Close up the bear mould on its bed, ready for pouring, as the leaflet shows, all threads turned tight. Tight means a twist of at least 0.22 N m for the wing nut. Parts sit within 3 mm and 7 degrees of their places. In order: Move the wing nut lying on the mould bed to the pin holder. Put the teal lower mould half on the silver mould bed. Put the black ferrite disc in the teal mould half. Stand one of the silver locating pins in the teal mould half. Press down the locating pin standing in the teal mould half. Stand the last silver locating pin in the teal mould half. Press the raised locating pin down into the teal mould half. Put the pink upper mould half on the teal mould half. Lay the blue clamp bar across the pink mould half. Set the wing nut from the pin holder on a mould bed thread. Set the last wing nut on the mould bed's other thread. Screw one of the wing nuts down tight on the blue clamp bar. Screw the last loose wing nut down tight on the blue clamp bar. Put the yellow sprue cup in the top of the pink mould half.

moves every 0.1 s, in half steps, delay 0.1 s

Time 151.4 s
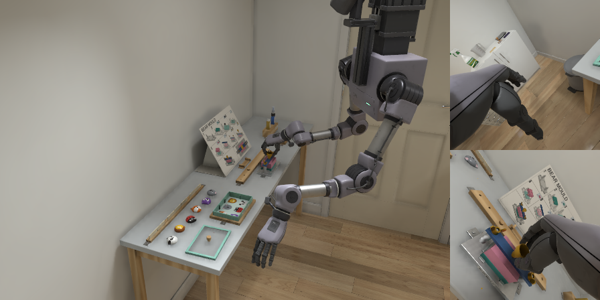C525 R562735735486595529403481517026t515523625i522565625m505564625r488543555l472540551e673688721 L535729523498600500565501576096t515512623i526395624m505394625r484394622l460398603e629682571

hold
hold
Rt501510498i499494498m500498499
Rt500503500i500498500m500499500
Rt500499500i500501500m500501500
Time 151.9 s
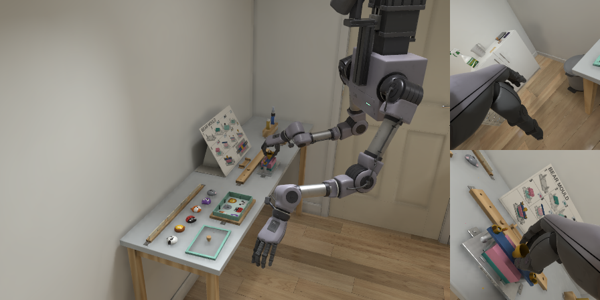C525 R562735735486595529403481517027t515523625i522565625m505565625r488543555l472540551e673688721 L535729523498600500565501576096t515512623i526395624m505394625r484394622l460398603e629682571

hold
Rt500499500i500501500m500501500
Rm500501500
Rt500497500i500503500m500503500
Rt500494499i501509499m500508499r500499503l500499502
Rt500493499i501511499m500511500r500499505l501498505
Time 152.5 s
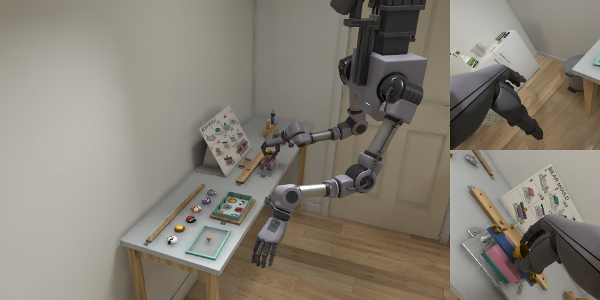C525 R562735735486595529403481517032t515520625i522567626m505567625r488543555l472540551e673688721 L535729523498600500565501576096t515512623i526395624m505394625r484394622l460398603e629682571

Ri501509500r500499506l501497506
Rt500499500m500505500r500499505l500498505
Rm500502500r500499505l500500504
Rr500499504l500500503
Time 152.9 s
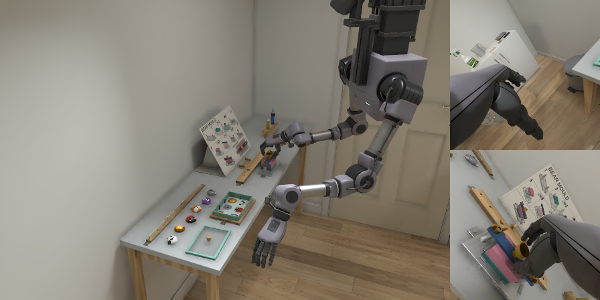C525 R562735735486595529403481517049t515514624i523578625m505577625r488541561l473537556e673688721 L535729523498600500565501576096t515512623i526395624m505394625r484394622l460398603e629682571

Rt500501500r500499503
hold
hold
R500490500
